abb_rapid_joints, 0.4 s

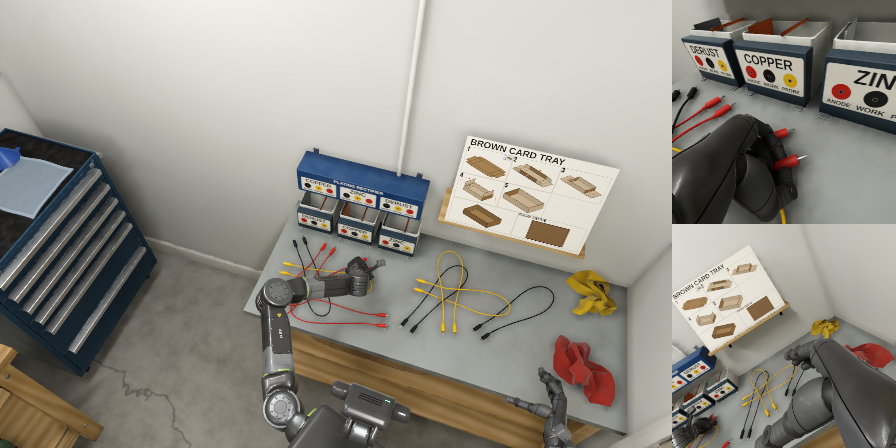R joints 109 89 -58 123 -77 56 -93, 425 -263 374, 31 85 -42, 94 -34 -1, 96, tips 15 -12 123, 21 106 124, 4 106 125, -13 107 122, -28 104 102. L joints 106 47 -119 85 -134 57 -45, 673 349 -4, 45 -22 -87, -44 -90 0, 0, tips 18 -35 106, 19 -56 108, 6 -43 70, -10 -40 62, -21 -39 56. Torso joints 195. Base. Camera -168 -120 1602, 48 35 -81, 58 -81 -1
T_ROB_R: MoveAbsJ [109.3,88.6,-57.8,122.5,-76.9,56.2,-93.3], vmax, fine, tool0;
T_ROB_R: g_MoveTo 96.0;
T_ROB_R: Set_thumb [15.0,-12.0,123.1];
T_ROB_R: Set_index [21.1,105.6,124.2];
T_ROB_R: Set_middle [4.0,106.3,125.3];
T_ROB_R: Set_ring [-12.5,106.7,121.6];
T_ROB_R: Set_little [-28.1,104.4,102.2];
T_ROB_L: MoveAbsJ [106.5,46.9,-119.2,85.4,-133.6,57.4,-45.3], vmax, fine, tool0;
T_ROB_L: g_MoveTo 0.4;
T_ROB_L: Set_thumb [17.9,-34.5,105.8];
T_ROB_L: Set_index [19.3,-56.5,107.6];
T_ROB_L: Set_middle [6.4,-43.4,70.2];
T_ROB_L: Set_ring [-9.7,-39.9,61.9];
T_ROB_L: Set_little [-20.7,-39.5,56.4];
Set_torso [195.0];
Set_base [0.0,0.0,0.0];

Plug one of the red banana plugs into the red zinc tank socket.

T_ROB_R: MoveAbsJ [109.4,88.6,-57.7,122.6,-76.9,56.3,-93.3], vmax, fine, tool0;
T_ROB_L: MoveAbsJ [109.5,48.5,-117.8,87.3,-131.2,58.8,-47.5], vmax, fine, tool0;
T_ROB_L: g_MoveTo 0.0;
T_ROB_L: Set_thumb [17.8,-40.0,103.8];
T_ROB_L: Set_index [19.3,-50.7,105.7];
T_ROB_L: Set_middle [6.4,-43.4,66.2];
T_ROB_L: Set_ring [-9.6,-40.0,57.9];
T_ROB_L: Set_little [-20.8,-40.1,53.2];
